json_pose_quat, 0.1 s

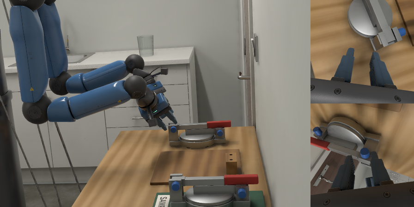R 492 -121 101, 49 50 -71, -86 13 -50, 32. L 499 19 100, 45 -36 -82, -62 -78 0, 32. Base. Camera 324 -1852 584, 7 97 -23, 99 -9 -7
{"right": {"position": [0.492, -0.121, 0.101], "rotation": [0.379, -0.661, 0.647, 0.001], "gripper": 0.032}, "left": {"position": [0.499, 0.019, 0.100], "rotation": [0.099, 0.901, -0.314, 0.283], "gripper": 0.032}, "base": [0.000, 0.000, 0.000]}

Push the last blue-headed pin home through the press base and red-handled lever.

{"right": {"position": [0.484, -0.129, 0.135]}, "left": {"position": [0.489, 0.037, 0.119]}}
